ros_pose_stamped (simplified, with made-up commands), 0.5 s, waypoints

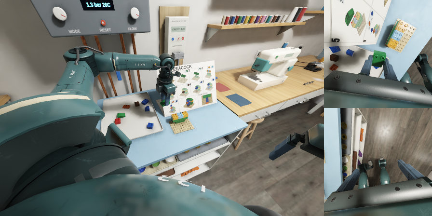R 394 -135 1008, 0 0 -100, 0 -100 0, 110. L 441 361 929, 0 1 -100, -33 -94 -1, 30. Base. Head 43 42. Camera 90 57 1298, 54 51 -67, 68 -73 0
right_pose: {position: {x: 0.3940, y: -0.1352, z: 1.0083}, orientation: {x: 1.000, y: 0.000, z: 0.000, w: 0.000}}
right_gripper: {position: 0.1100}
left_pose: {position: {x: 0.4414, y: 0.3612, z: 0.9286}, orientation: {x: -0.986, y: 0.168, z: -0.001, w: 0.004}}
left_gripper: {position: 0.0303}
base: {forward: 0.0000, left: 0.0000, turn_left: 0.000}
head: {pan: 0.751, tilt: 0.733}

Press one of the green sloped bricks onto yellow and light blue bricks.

left_pose: {position: {x: 0.4693, y: 0.2976, z: 0.8787}, orientation: {x: -0.966, y: 0.257, z: -0.003, w: -0.001}}
left_gripper: {position: 0.0000}
head: {pan: 0.748, tilt: 0.733}
